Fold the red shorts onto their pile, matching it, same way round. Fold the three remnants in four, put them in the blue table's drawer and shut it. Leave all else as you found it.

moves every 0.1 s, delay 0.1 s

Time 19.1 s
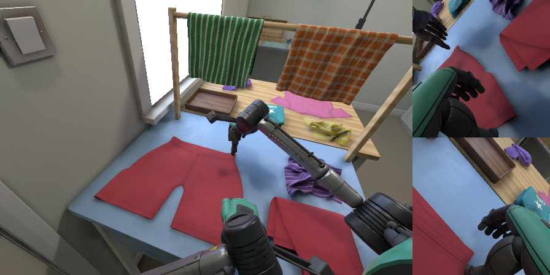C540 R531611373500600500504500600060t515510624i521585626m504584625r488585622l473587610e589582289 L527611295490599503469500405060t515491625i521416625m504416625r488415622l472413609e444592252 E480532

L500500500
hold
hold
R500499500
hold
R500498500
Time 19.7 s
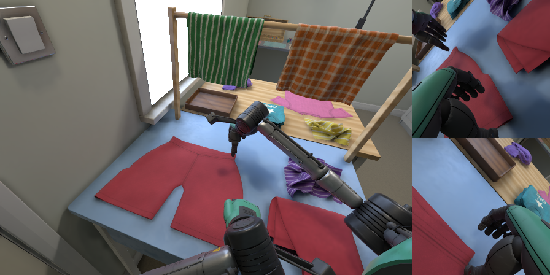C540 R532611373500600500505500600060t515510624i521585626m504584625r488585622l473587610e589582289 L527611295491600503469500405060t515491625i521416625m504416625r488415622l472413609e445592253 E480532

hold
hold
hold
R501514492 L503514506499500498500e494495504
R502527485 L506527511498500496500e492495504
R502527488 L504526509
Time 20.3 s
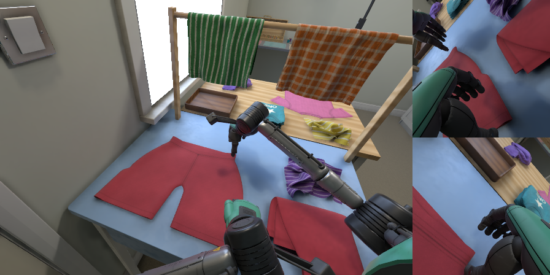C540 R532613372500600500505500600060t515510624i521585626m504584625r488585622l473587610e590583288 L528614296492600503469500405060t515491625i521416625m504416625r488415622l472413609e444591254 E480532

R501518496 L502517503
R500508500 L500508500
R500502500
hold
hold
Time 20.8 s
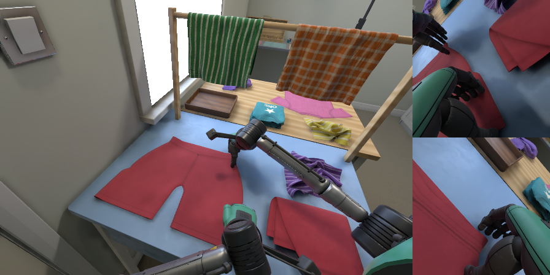C540 R532622369500600500505500600060t515510624i521585626m504584625r488585622l473587610e591585284 L529622298494600502469500405060t515491625i521416625m504416625r488415622l472413609e442592253 E480532

R500502500 L500503500
R500504500 L500505500
L499505499i500499500m500499500
hold
hold
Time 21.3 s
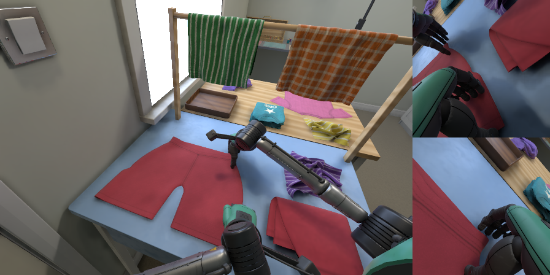C540 R532622369500600500505500600060t515510624i521585626m504584625r488585622l473587610e591585285 L529622299495600503469501405060t515491625i521416625m504416625r488415622l472413609e442592253 E480532

Rt500499500 Li501500500
R500502500t500503500i500498500m500497500r500497500l500499500 Lt500497500i501503500m500502500r500503500l500504500
Rt500505500i500496500m500495500r500495500l500496500 L500504500t500495500i500505500m500505500r500505500l500506500
R500501500i500496500m500495500r500495500 L500502500r500505500
Rt500505500i500495500m500495500r500495500l500497499 Lt500495500i500506500m500505500r500505500l500505500
Rt500505500i500495500m500495500r500495500l500497499 Lt500496500m500505500r500505500l500506500
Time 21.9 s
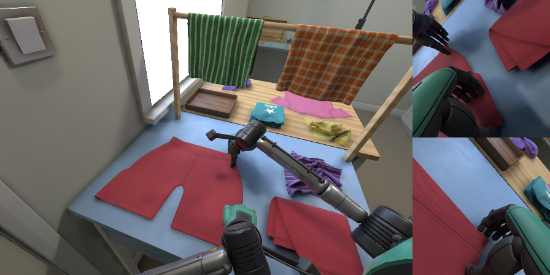C540 R532622369500600499505501600054t515511624i521581626m504580625r488580622l473583610e591585284 L529622299495600502469501405054t515487624i521417625m504419625r488420622l472419609e442592253 E480532

Ri500495500m500495500r500495500l500496500 Lt500496500i500505500m500505500r500505500l500506500
Rt500501500i500495500m500495500r500495500l500494500 Lt500496500i500505500m500505500r500505500l500506500
Ri500494500m500495500r500495500l500494500 Lt500496500m500505500r500505500l500506500
Ri500494500m500495500r500495500 Lt500496500i500505500m500505500r500505500l500505500
Ri500494500m500495500r500495500l500495500 Lt500496500m500505500r500505500l500505500
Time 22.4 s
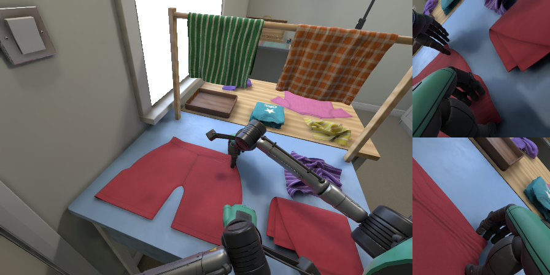C540 R532622369500600500505500600047t515511624i521574626m504572625r488573622l473576609e591585284 L529622299495600502469501405045t515482625i520420625m504424625r488427622l472428609e442592253 E480532

Rt500501500i500494500m500495500r500495500l500495500 Lt500495500m500505500r500505500l500505500
Ri500493500m500495500r500495500l500495500 Lt500495500i501505500m500505500r500505500l500505500
Ri500493500m500495500r500495500l500495500 Lt500495500m500505500r500505500l500505500
Ri500493500m500495500r500495500l500495500 Lt500495500m500505500r500505500l500505500
Rt500501500i500493499m500495500r500495500l500495500 Lt500495500i500505500m500505500r500505500l500505500
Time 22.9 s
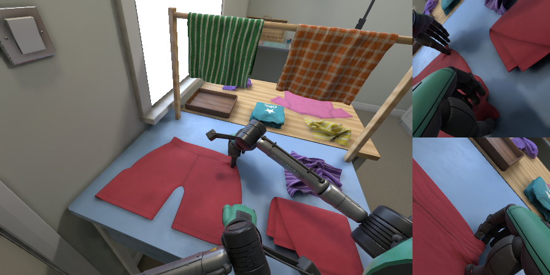C540 R532622369500600500505500600040t515511624i521566626m504565625r488566622l473570609e591585284 L529622299495600502469501405036t515477625i521422625m504430625r488434622l472435609e442592253 E480532

Ri500493499m500495500r500495500l500495500 Lt500495500m500506500r500505500l500505500
Ri500493500m500495500r500495500l500495500 Lt500495500i500505500m500506500r500505500l500505500
Ri500495500m500494500r500495500l500495500 Lt500495500i500505500m500506500r500505500l500505500
Ri500494500m500494500r500495500l500495500 Lt500495500i500505500m500507499r500505500l501505500
Ri500493499m500494499r500495500l500495500 Lt500495500i500505500m500507499r500505500l501505500
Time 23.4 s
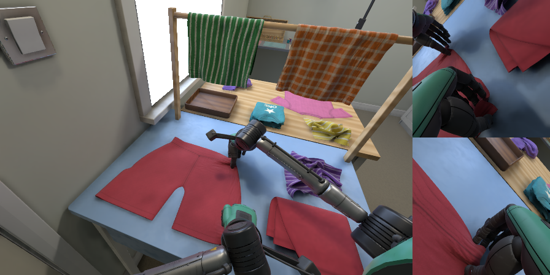C540 R532622369500600500505500600032t515510624i521556626m504557626r488558622l472561609e591585284 L529622299495600502469501405023t515469625i521426625m504436626r488443622l472443609e442592253 E480532

Rm500494499r500494500l500495500 Lt500495500i500505500m500507499r500505500l500505500
Ri500494499m500495500r500494500l500495500 Lt500494500i500505500m500507499r500506500l500505500
Ri500496499m500495500r500494500l500495500 Lt500494500i501505500m500507499r500506500l500504500
Rt500510500i500499500m499500500r500495500l500494500 Lt500494500i501506500m500502499r500506500
Rt501526497i499493497m500496498l500495500 Lt500494500i501506500r500504499
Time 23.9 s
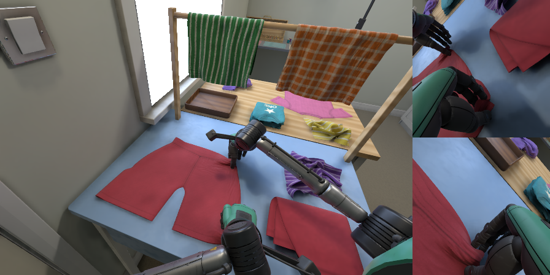C540 R532622369500600500505500600025t515508624i521548625m504549625r488549622l472553609e591585284 L529622299495600503469501405011t515462625i521431626m504442626r487450622l472450609e442592253 E480532

Rt503542491i498485493m501493496 Lt500492499i500506500
Rt505550482i497478488m502488493 Li500502499
Rt504540483m501489494 Lt501491497i500508498m501504499r500492500l500495500
Rt504538483m501492496 Lt502477489i499516495m501509497l500492500
R501500502t504539483 Lt505465479i499524492m501513494
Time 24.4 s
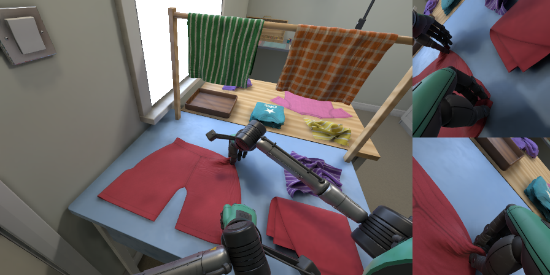C540 R532623368500600499505501600000t516528623i521543623m504543622r488547622l472549609e591585284 L529622299495600503469501405002t516454624i521433626m504440626r487449622l472449609e442592253 E480532

Lt505464476i499523491m501514493
Rt504540482 Lt505466477
Lt505467478
R501499502 L499501499
R500492502 L499491500
R500485502 L499479501
R499482502 L497472501e500492509
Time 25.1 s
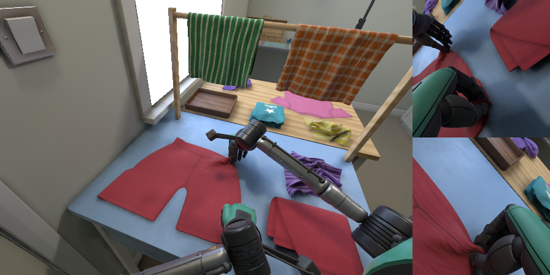C540 R532622368500600499505501600000t516529623i521544623m504543623r488547622l472549609e591585284 L529620299494600502469500405000t516451622i521436625m504440626r487445622l472443609e442591253 E480532

R497482502 L495472500e496487513
R496482503 L493473501e493483515
R495482503 L492474502e493485512
R494484503 L490475503e494490508
R492484504 L487476503
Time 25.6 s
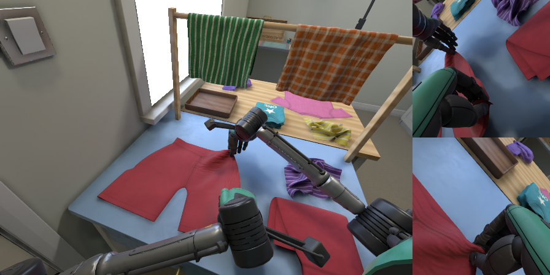C540 R530613369500600499505500600000t516529623i521544623m504543623r488547622l472549609e590583287 L526606300494600502469500405000t516451622i521436625m504440626r487445622l472443609e440585259 E480532

R491484504 L485477504
R490485504 L484478505
R490486505 L483479505
R489487505 L481480506e484487506
R488487505 L479481506e478481508
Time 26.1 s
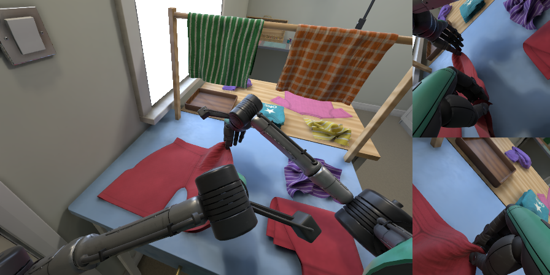C540 R525605371500600499505501600000t516529623i521544624m504543623r488547622l472549609e585582292 L517594303494600502469500405000t516451622i521436625m504440626r487445622l472443609e436581262 E480532

R487488505 L478482506e475478507
R486489506 L477483507e473475506
R485490506 L476484508e471474504
R485491506 L475487508500500500500e474481499
R485492506 L474488508
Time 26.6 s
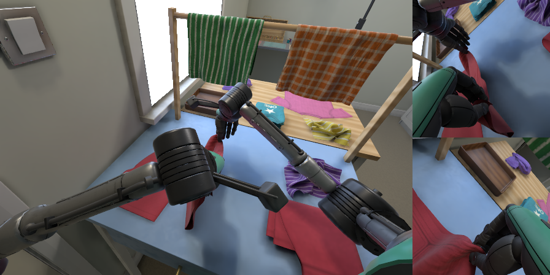C540 R518600373500600499505501600000t516529623i521544624m504543623r488547622l472549609e578581297 L505585307494600502469500405000t516451622i521436625m504439626r487445622l472443609e423569265 E480532

R484493506 L468490509
R478494506 L464492509
R494499498500500499500 L493500498500500499500 B500500500
R502501496 L495500498
hold
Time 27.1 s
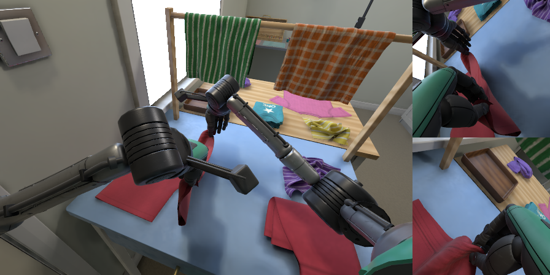C540 R512598375500600499505501600000t516529623i521544624m504543623r488547622l472549609e571580300 L498582309494600502468500405000t516451622i521436625m504439626r487445622l472443609e416566263 E480532

R496500502
hold
L495500501
hold
hold
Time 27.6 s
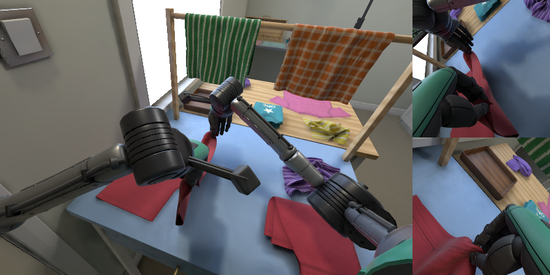C540 R513598375500600499505501600000t516529623i521544624m504543623r488547622l472549609e572580300 L499582310494600503468501405000t516451622i521436625m504439626r487445622l472443609e416566264 E480532

hold
hold
L496501500
hold
hold
hold
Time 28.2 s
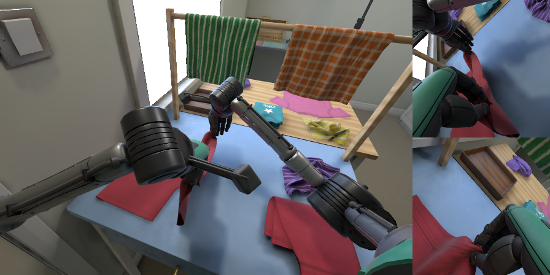C540 R513598375500600499505501600000t516529623i521544624m504543623r488547622l472549609e572580300 L499582310494600503468501405000t516451622i521436625m504439626r487445622l472443609e416566264 E480532

R498500503 L496501502 B499500502
R501500504500501499500 L497501503500501499500 B498499505
R503500504500502499500 L498501503500502499500 B497498508
R505499503500503500500 L497501503499502500500 B495497511
R506498503501503500500 L497500503499502500500 B494496514
R508497503501503500500 L499499504500503500500 B493495517
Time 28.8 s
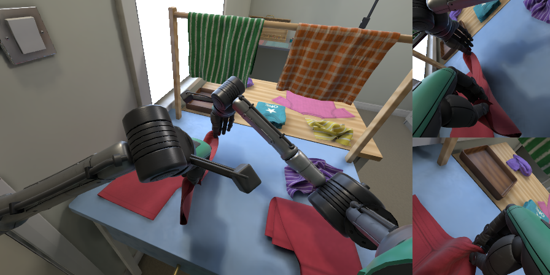C540 R515598375500600499507501600000t516529623i521544624m504543623r488547622l472549609e573580299 L500582310494600503466500406000t516451622i521436625m504439626r487445622l472443609e417566264 E480532

R512498504500503500500 L503499505500504500500 B492494519
R516500505500504500500 L506499506500504500500 B491493520
R518500505500505500500 L508499506500504500500 B490493520
R517500504500505500500 L507500506500505500500 B490492521
R516499504500504500500 L505500506500505500500 B491493522
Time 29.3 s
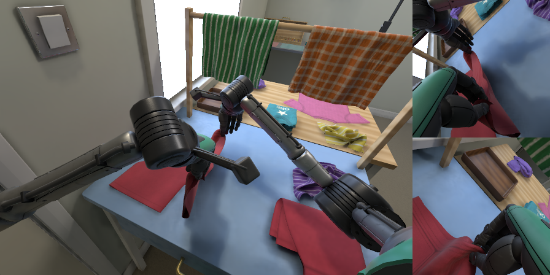C540 R523598378500600499514501599000t516529623i521544624m504543623r488547622l472549609e577580298 L502582314495600503460500408000t516451622i521436625m504439626r487445622l472443609e419566265 E480532

R515499504501504500500 L505500507500504500500 B491493522
R515500504501504500500 L505500507500504500500 B491493521
R514500503500504500500 L505499505500504500500 B492494520
R514500503500504500500 L506499504500504500500 B493495518
R511500503500503500500 L504500504500503500500 B493495515
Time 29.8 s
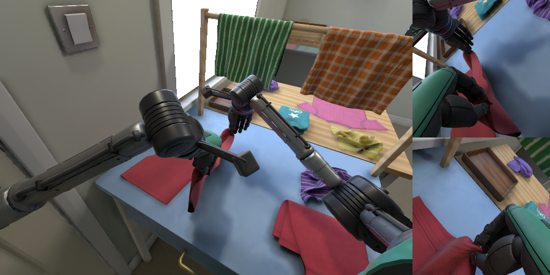C540 R531598379500600499521501598000t516529623i521545624m504543623r488547622l472549609e580579297 L505582318495600503452500412000t516451622i521436625m504439626r487445622l472443609e421565267 E480532

R509499502500502500500 L503500503500502500500 B494496512
R508499502500502500500 L503499502500502500500 B496497509
R505499501 L502499501 B497498506
R502500501501501499500 L500500501 B499499503
R501500501
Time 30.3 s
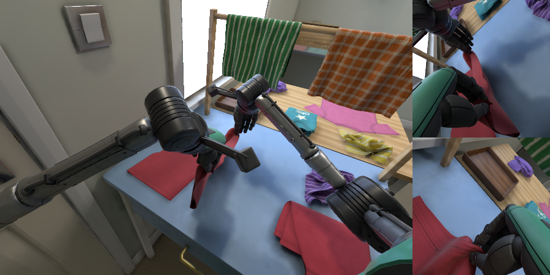C540 R535598380500600499525501597000t516529623i521545624m504543623r488547622l472549609e581579297 L507582319495600504449501414000t516451622i521436625m504439626r487445622l472443609e423565267 E480532

hold
hold
hold
R500499499 L500499499
hold
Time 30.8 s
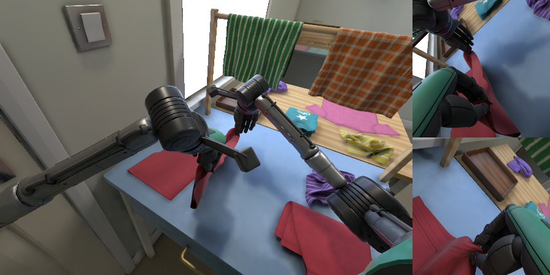C540 R535598380500600499526501597000t516529623i521545624m504543623r488547622l472549609e582579297 L507582320495600504449501414000t516451622i521436625m504439626r487445622l472443609e423565267 E480532

hold
hold
hold
hold
hold
R496497504 L488497506
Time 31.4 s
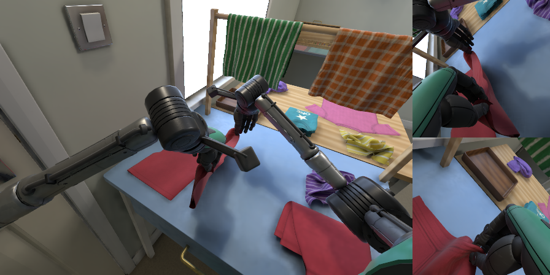C540 R535598380500600499526500597000t516529623i521545624m504543623r488547622l472549609e582579296 L507582320495600504449501414000t516451622i521436625m504440626r487445622l472443609e423565267 E480532

R491495508 L475494512
R486495510501500500500 L470494515
R484498510 L470496516
R485499510 L471498516
R486500510 L472501515
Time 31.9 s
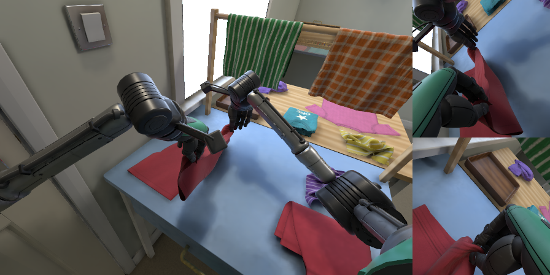C540 R530596384500600500526500597000t516529623i521545624m504543623r488547622l472549609e576578300 L496580326495600504449501414000t516451622i521436625m505439626r487445622l472443609e417564265 E480532

R486501510 L472503515
R485503510 L472505515
R485504510 L472507515
R487505509 L473509515
R487507509 L473512514
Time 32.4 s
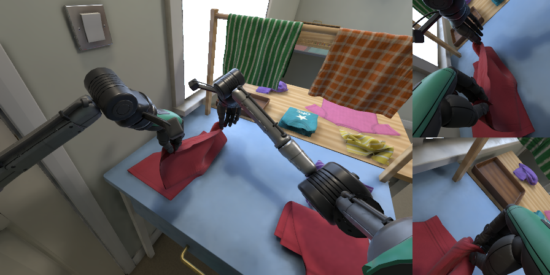C540 R521598389500600499526500597000t516529623i521545624m504543623r488547622l472549609e568576303 L482582335495600504448501414000t516451622i521436625m505439626r487445622l472443609e411564261 E480532

R488508508 L475513512
R494505506 L484508507
R499501503
hold
hold
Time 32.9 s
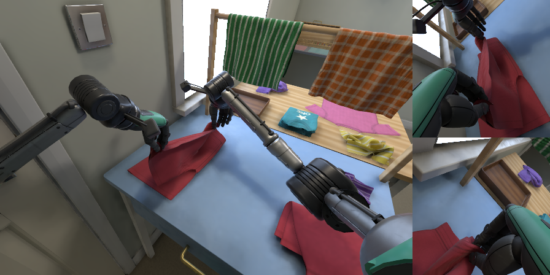C540 R516601392500600500526500597000t516529623i521545624m504543623r488547622l472549609e563576305 L473587340496600504448501414000t516451622i521436625m505438627r487445622l472443609e408565258 E480532

hold
hold
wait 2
R508497497 L505496496
R513495494 L511493492
R516495493 L514491489
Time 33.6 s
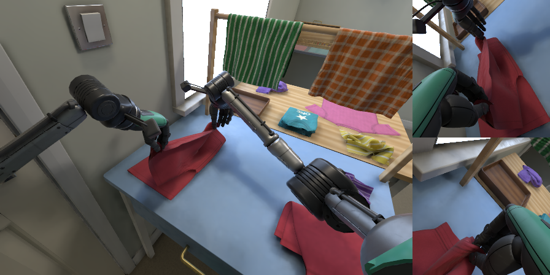C540 R517600391500600500526500597000t516529623i521545624m504543623r488547622l472549609e563576304 L474587339495600504449501414000t516451622i521436625m505438627r487445622l472443609e409565258 E480532

R515495493500500500500 L515491489
R514496494 L515494490
R513498495 L515498490
R512499495 L515499489
R512499494 L516498489
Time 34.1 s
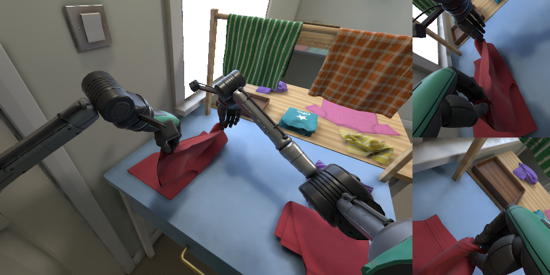C540 R523598387500600500526500597000t516529623i521545624m504543623r488547622l472549609e570578302 L482584334495600504449501414000t516451622i521436625m505438627r487445622l472443609e411565260 E480532

R512499494 L516498489e505497505
R511500495 L515500489
R507503497 L509508493
R504507499 L503515497
R500508501 L497517501
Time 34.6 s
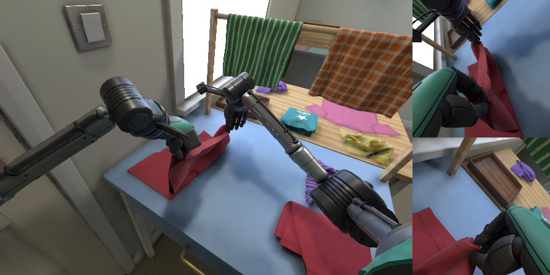C540 R528599385500600500526500597000t516529623i521545624m504543623r488547622l472549609e574579300 L490584330495600504449501414000t516451622i521436625m505439627r487445622l472443609e413565262 E480532

R498508503 L494515502
R497508503 L493514503
R497506502 L494513503
R499504501 L496508502
R500501501 L498503500
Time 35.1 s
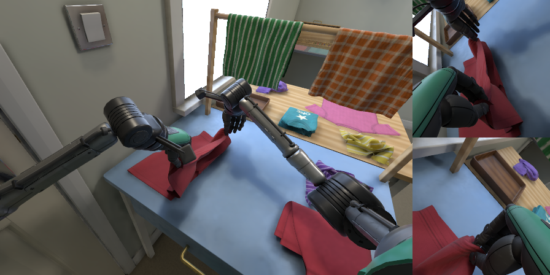C540 R527603385500600500526500597000t516529623i521545624m504543623r488547622l472549609e573580299 L488593331495600504449501414000t516451622i521436625m505439626r487445622l472443609e412569259 E480532

L499501499
hold
hold
R501497500 L500494498
R502494499 L501487498
R503491499 L502484498
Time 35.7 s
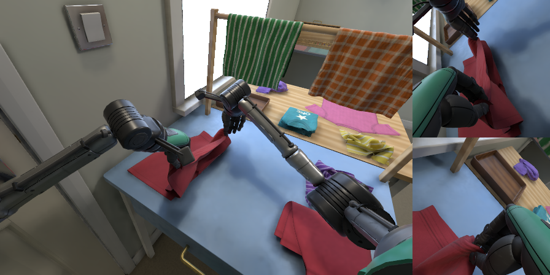C540 R527603386500600500526500597000t516529623i521545624m504543623r488547622l472549609e573580299 L488593331495600504449501414000t516451622i521436625m505439626r487445622l472443609e412569259 E480532

R503491499 L502484498
R503492499 L502484498
R504492499e505496501 L503484497
R506492498e508496500 L506484495
R508493496 L510484492
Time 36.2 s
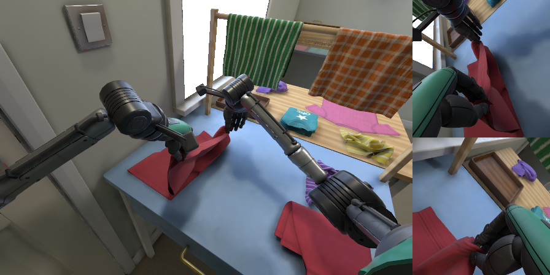C540 R528599385500600500526500597000t516529623i521545624m504543623r488547622l472549609e574579300 L489585330495600504449501414000t516451622i521436625m505439627r487445622l472443609e413565262 E480532

R509494495 L513484491
R509494496 L512485492
R507496498 L507490494
hold
hold
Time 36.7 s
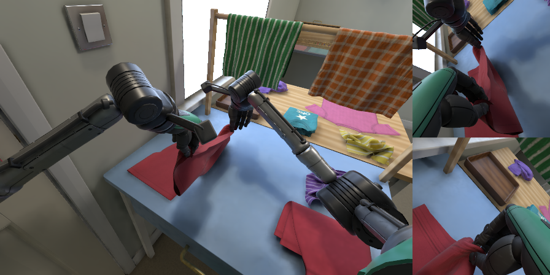C540 R531596383500600500526500597000t516529623i521545624m504543623r488547622l472549609e577578299 L495578327495600504449501414000t516451622i521436625m505439627r487445622l472443609e416563265 E480532

hold
hold
hold
hold
hold
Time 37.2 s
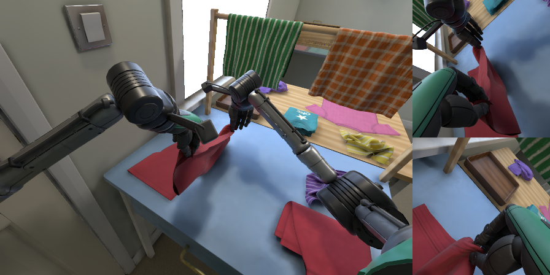C540 R531596383500600500526500597000t516529623i521545624m504543623r488547622l472549609e578578299 L495577327495600504449501414000t516451622i521436625m505439627r487445622l472443609e416563265 E480532

hold
hold
hold
hold
hold
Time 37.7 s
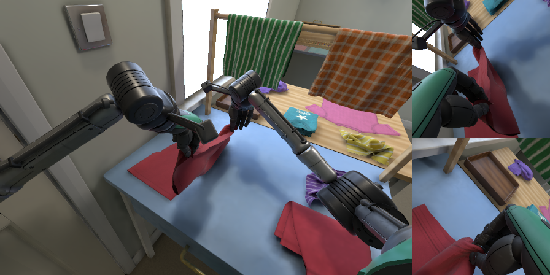C540 R531596383500600500526500597000t516529623i521545624m504543623r488547622l472549609e578578299 L495577327495600504449501414000t516451622i521436625m505439627r487445622l472443609e417563265 E480532

R500502502 L497505500
R498504502 L494510502
R497505502 L493513503
R497504502 L493512502
R497504502 L493512502
